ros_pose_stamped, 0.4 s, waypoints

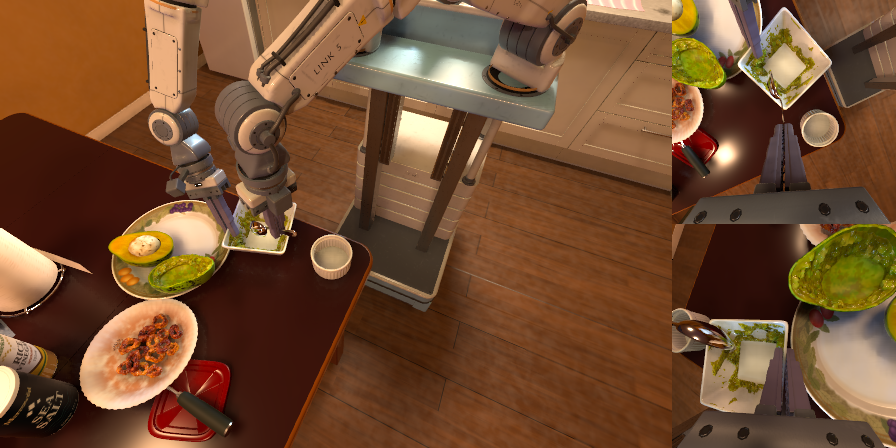R 747 -266 48, 23 39 -89, 29 -90 -32, 4. L 756 -120 156, -1 -5 -100, -92 38 0, 1. Camera 1001 117 626, -52 -25 -81, -43 90 -1
right_pose: {position: {x: 0.7469, y: -0.2664, z: 0.0481}, orientation: {x: -0.964, y: -0.124, z: -0.142, w: 0.186}}
right_gripper: {position: 0.0038}
left_pose: {position: {x: 0.7565, y: -0.1199, z: 0.1560}, orientation: {x: 0.556, y: -0.831, z: 0.015, w: 0.019}}
left_gripper: {position: 0.0015}

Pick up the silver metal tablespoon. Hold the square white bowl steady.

right_pose: {position: {x: 0.7473, y: -0.2666, z: 0.0475}, orientation: {x: -0.964, y: -0.131, z: -0.143, w: 0.180}}
right_gripper: {position: 0.0000}
left_pose: {position: {x: 0.7770, y: -0.0935, z: 0.1374}, orientation: {x: 0.647, y: -0.751, z: 0.080, w: 0.104}}
left_gripper: {position: 0.0000}
